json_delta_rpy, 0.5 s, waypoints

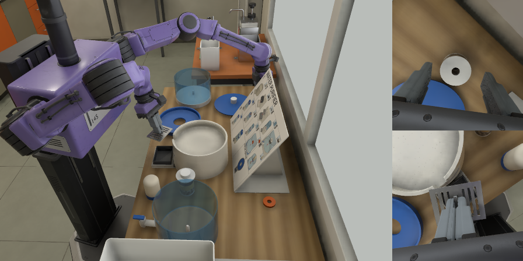R 268 86 163, 25 -6 -97, -21 -98 1, 5. L 587 580 72, 11 11 -99, 70 -72 0, 78. Base. Camera 694 -674 850, -27 73 -63, 95 31 -5

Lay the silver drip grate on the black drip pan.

{"right": {"position": {"x": -4.8, "y": 6.2, "z": -72.1}, "rotation": {"roll": 0.4, "pitch": -0.3, "yaw": 22.7}, "grip": 0.00}, "left": {"position": {"x": -0.1, "y": -0.1, "z": 0.2}}}
